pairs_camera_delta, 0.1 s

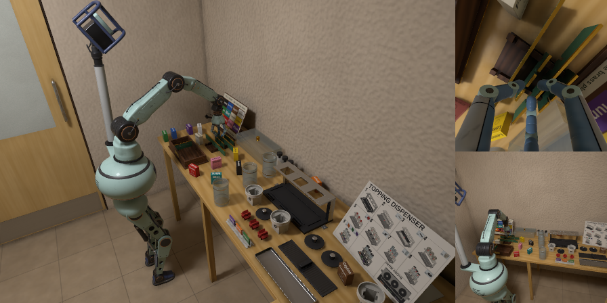R -58 -117 2175, 3 86 52, 85 -30 44, 26, tips 0 -21 146, 18 11 147, -18 11 146. Base. Camera 1130, -5 -85 -53

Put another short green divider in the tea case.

position x=+5 y=+8 z=+6 rotation rx=+0.9 ry=+3.9 rz=+1.6 grip=+1 thumb thumb_x=+0 thumb_y=-1 thumb_z=+0 index index_x=+0 index_y=+0 index_z=+0 middle middle_x=+0 middle_y=+0 middle_z=+0 | base forward=+0 left=+0 turn_left=+0.0
